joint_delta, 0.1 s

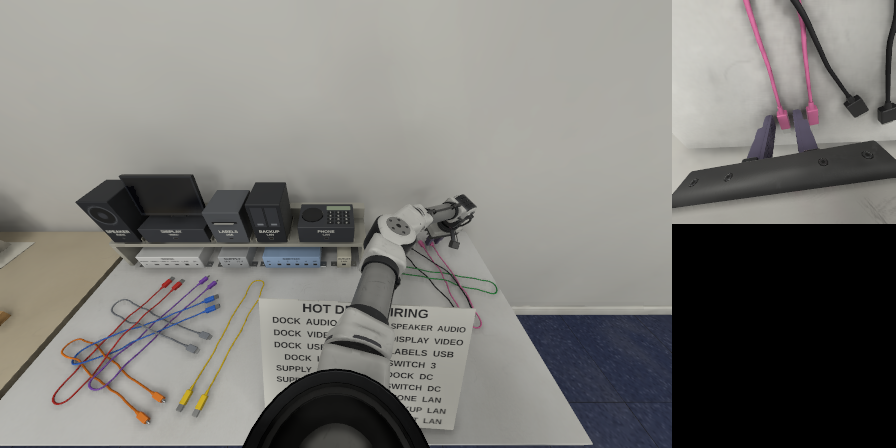R joints 13 86 106 45 -84 -71 -74, 853 -381 20, 25 4 -97, -22 98 -1, 26. Torso joints 678. Base. Head 0 43. Camera 253 0 675, 73 0 -68, 0 -100 0

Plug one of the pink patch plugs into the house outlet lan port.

R500499500500501501500500
